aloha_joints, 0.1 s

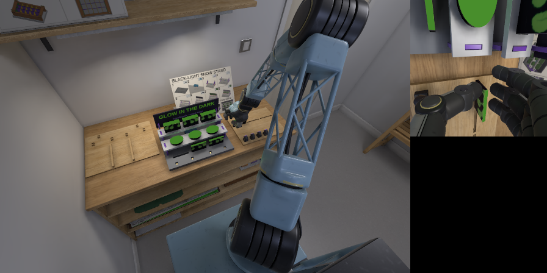R joints 44 41 18 116 -1 5 -29, 679 -288 978, 39 -1 -92, 92 -3 39, 12, tips 0 -7 173, 30 29 178, 0 29 178, -30 29 178. Torso joints 634. Base. Camera 11 174 1780, 59 -25 -77, -38 -92 0
[0.770, 0.714, 0.318, 2.019, -0.023, 0.081, -0.507, 0.08, 0.000, -0.007, 0.173, 0.030, 0.029, 0.178, 0.000, 0.029, 0.178, -0.030, 0.029, 0.178, 0.634, 0.000, 0.000, 0.000]

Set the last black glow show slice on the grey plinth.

[0.838, 0.771, 0.338, 1.903, -0.048, 0.161, -0.543, 0.07, 0.000, -0.006, 0.173, 0.030, 0.029, 0.178, 0.000, 0.028, 0.178, -0.030, 0.028, 0.178, 0.634, 0.000, 0.000, 0.000]
